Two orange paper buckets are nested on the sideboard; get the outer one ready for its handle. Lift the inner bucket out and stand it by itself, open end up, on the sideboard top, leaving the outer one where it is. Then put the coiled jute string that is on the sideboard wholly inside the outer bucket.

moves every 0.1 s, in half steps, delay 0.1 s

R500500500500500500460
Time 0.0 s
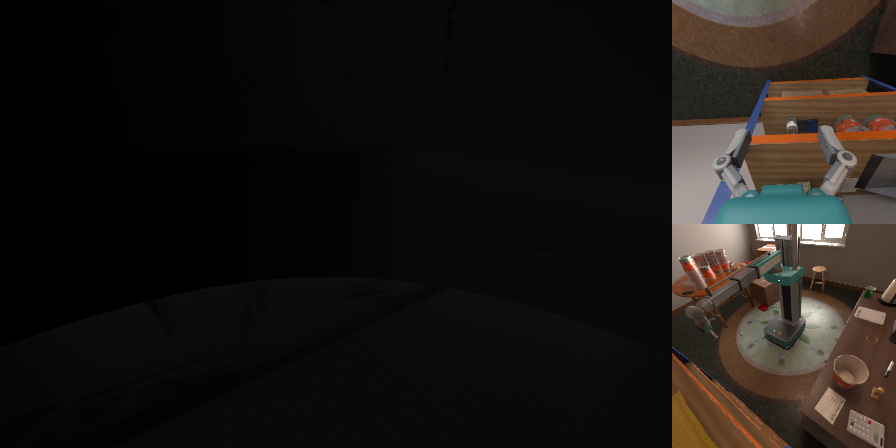C519 R624544345500600500451500587070e605495329

R494500508501500498460
R487500520501502498460
R471500546504506495460
R454500573506508492462
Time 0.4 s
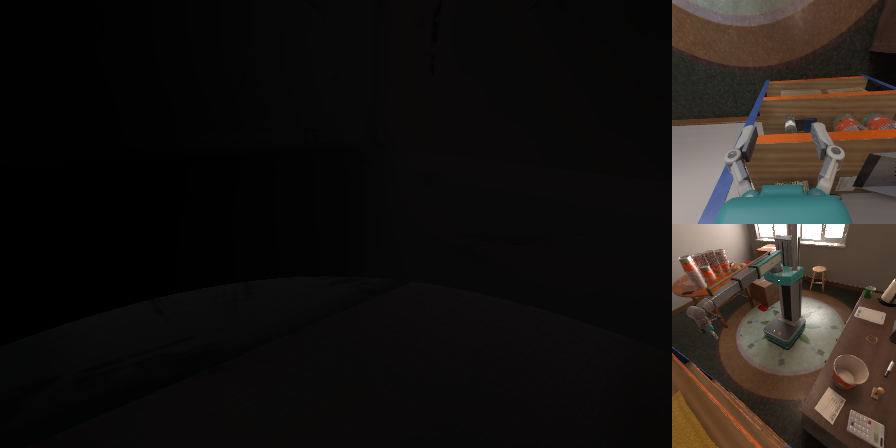C519 R622544348501600501452500588054e603495331

R440498588508510493500
R434498588508510493500
R433498587511510493500
R430496587511510493500
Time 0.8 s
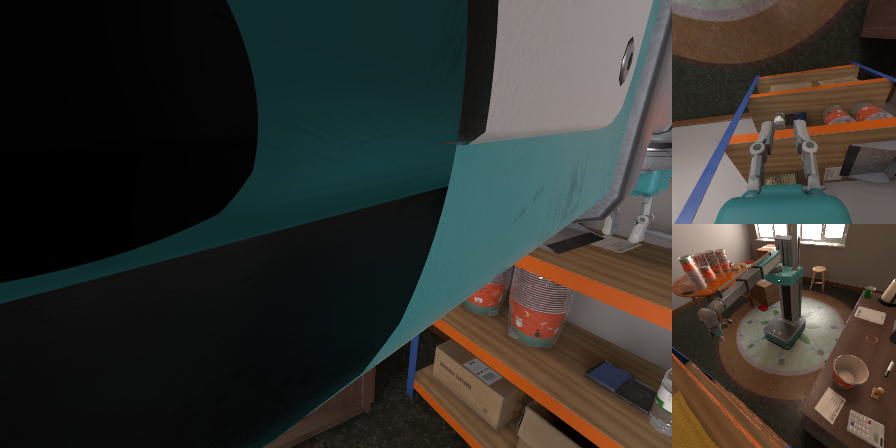C519 R609544366507600506458497591020e590495344

R428496583512508494500
R428496580512508494500
R424496578511510496500
R422496578513510497500
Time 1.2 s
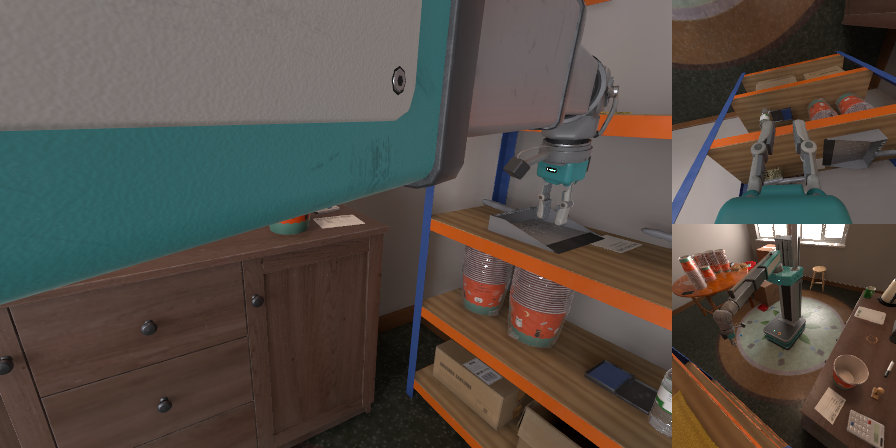C519 R593543384512598514464491593020e574495357

R419496576514508498500
R419494571514508498500
R416494569514508498500
R414494569513508500500
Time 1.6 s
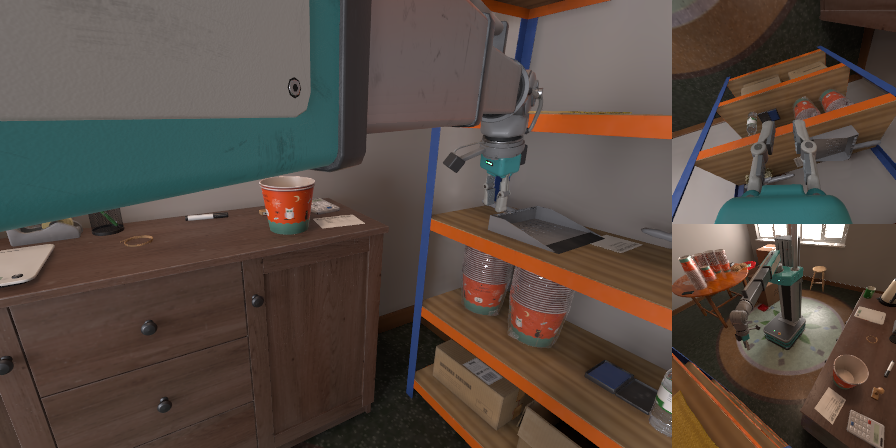C519 R576542401515596522471483594020e557495368

R412494565513508500500
R410494564514508501500
R408492560514508501500
R407492558514508501500
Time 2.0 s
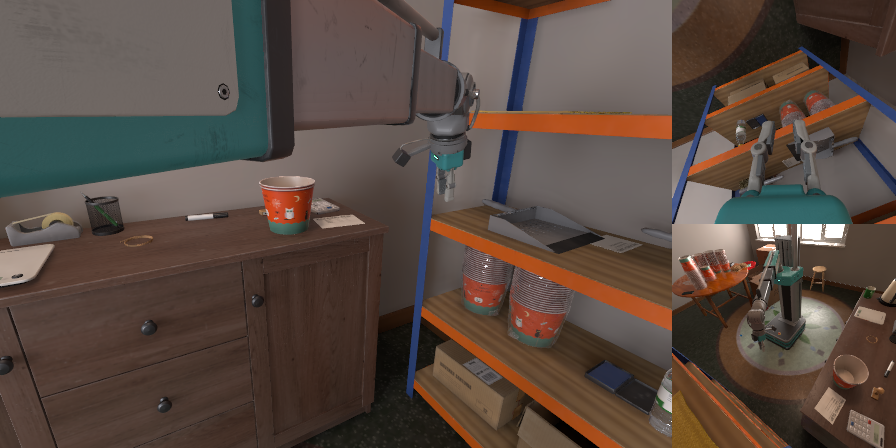C519 R556541415516594531477474594020e539495377

R406492556515508504500
R405492554515508504500
R403492550515506504500
R401490546515506507500
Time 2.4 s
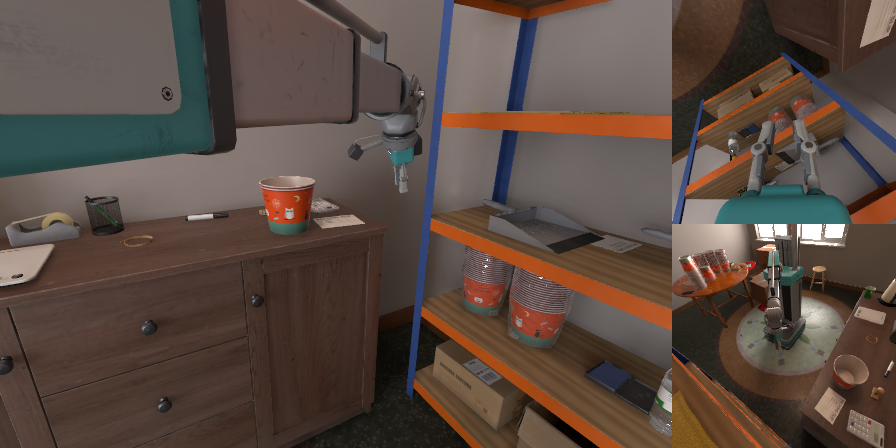C519 R535539427517591539483464592020e521495384

R401490543515506507500
R399490542515506507500
R398490541514506508500
R396490537514506508500
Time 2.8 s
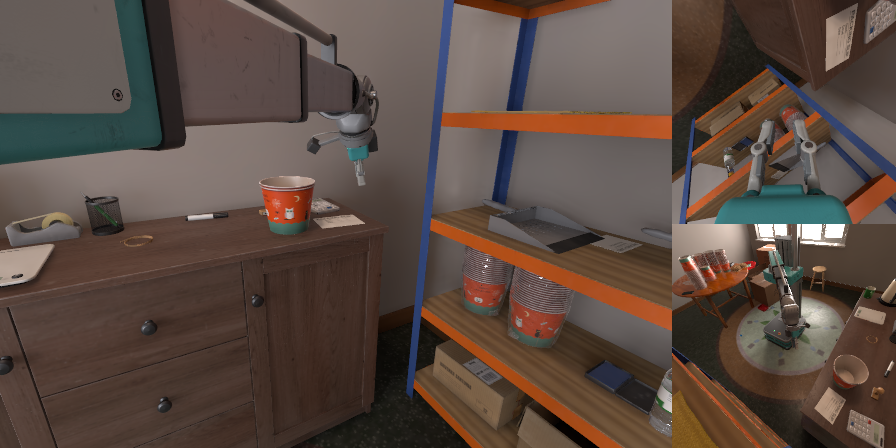C519 R516537435515587547488454588020e503495388

R396490534515506510500
R395488531514506511500
R395488528514504511500
R395488526514504511500
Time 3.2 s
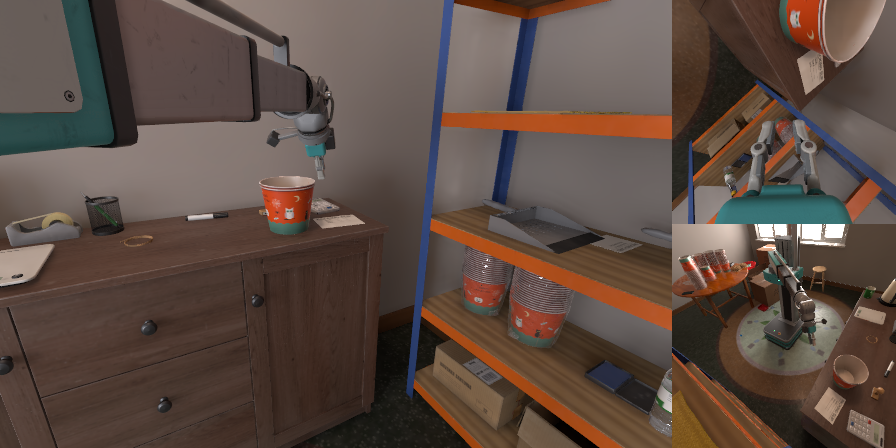C519 R491535444511582556497444583020e484495391

R400490519511504512500
R411490515510502510500
R432490512508502509500
R457494506505502507500
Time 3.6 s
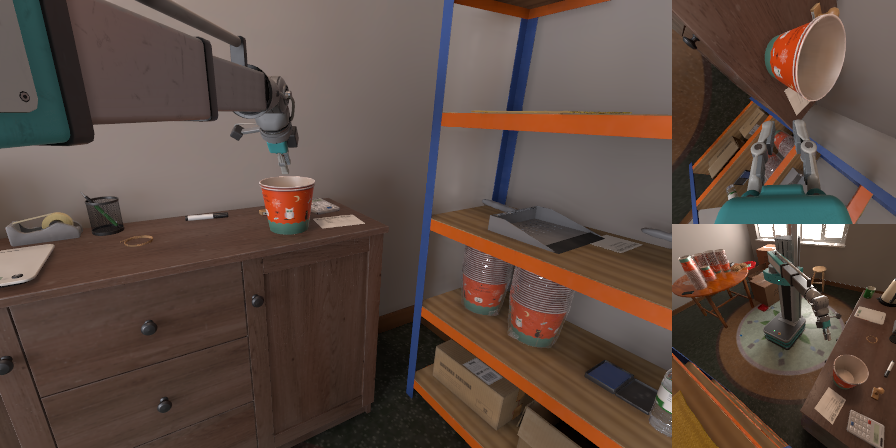C519 R470533448506578563504437578020e467495392

R478496502
R493500502502500501500
R500500500
hold
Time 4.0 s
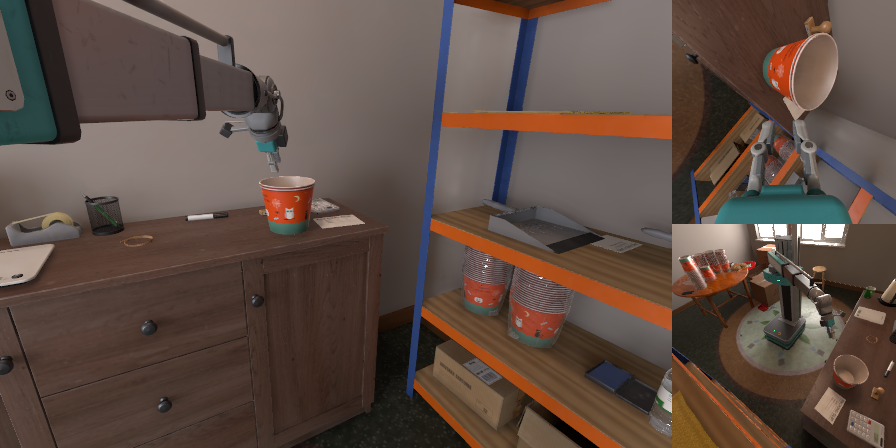C519 R466532448505577564506436576020e462495392

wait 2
R500500500
R500510500e500510500
R500528500e500528500
R500544500e500540503
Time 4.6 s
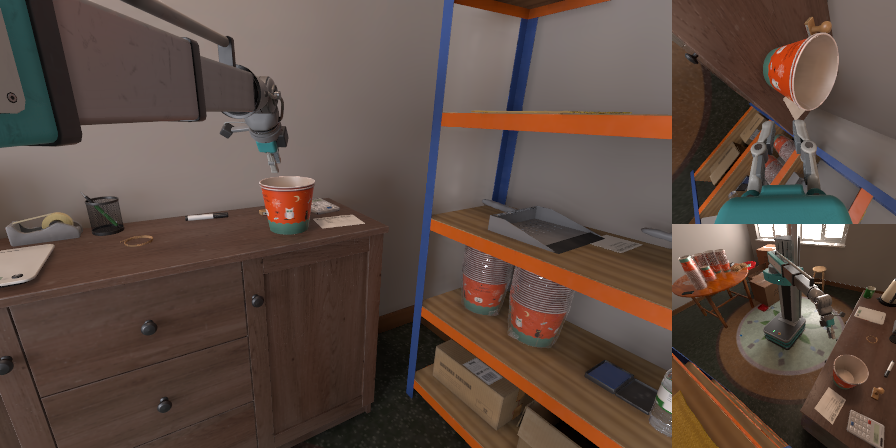C519 R466533448505577564506436577020e462496392

R500552500e500546503
R500552500e500544503
R500546500e500544500
R500534500e500538497
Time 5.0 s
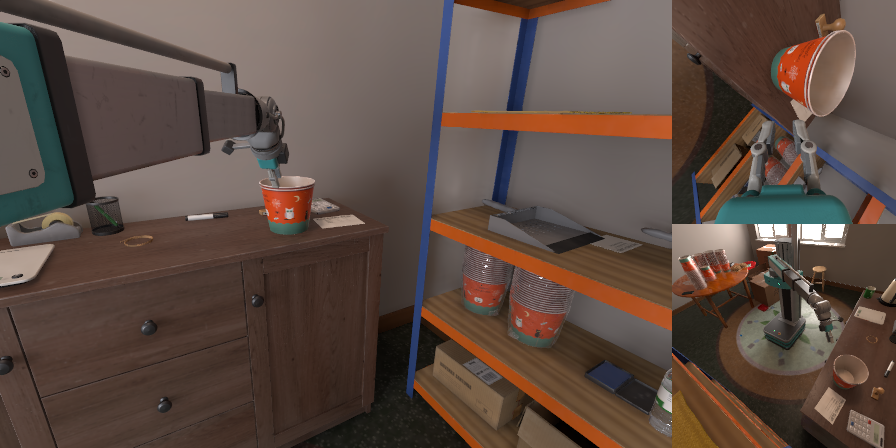C519 R466542448505577563506437577020e462505393

R500516500
hold
hold
hold
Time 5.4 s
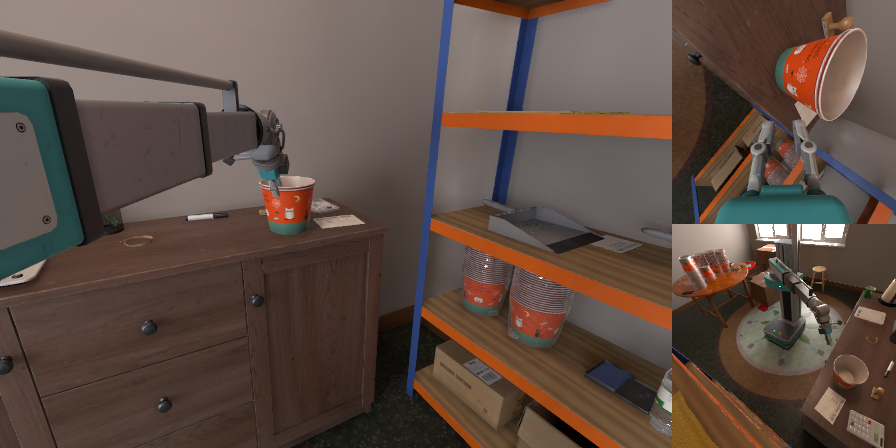C519 R466548448505577564506436577020e462510392

hold
R500500510
R498498522
R499498540503498500500
R497496552
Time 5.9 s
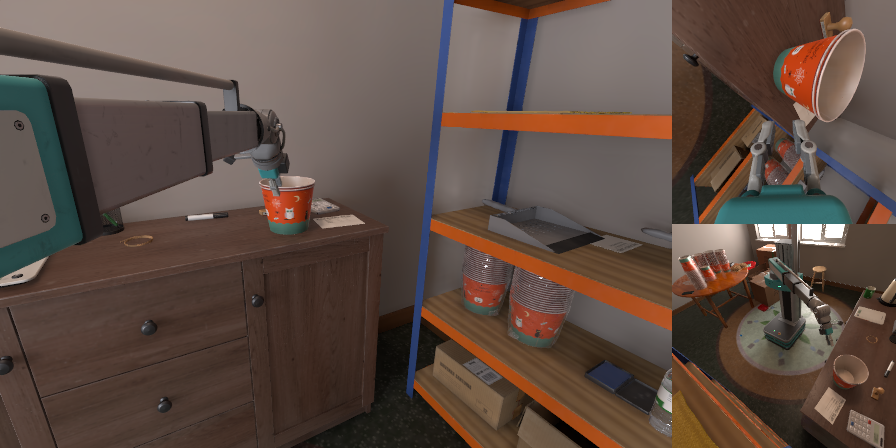C519 R466547451505577564506436577020e462510395

R496498553503500500500
R495498547503500500500
R497496536503498500500
R499498527
